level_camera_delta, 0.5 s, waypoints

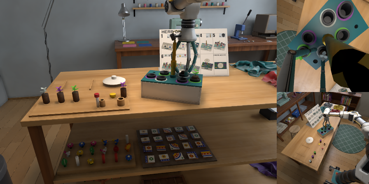R 216 296 890, 1 100 0, 3 0 100, 49, tips 0 -31 199, 28 16 199, -25 15 199. Base. Camera 408, -1 41 91, 100 2 0

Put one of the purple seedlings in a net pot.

R483322497500495500497t500501500i498499500m499500500
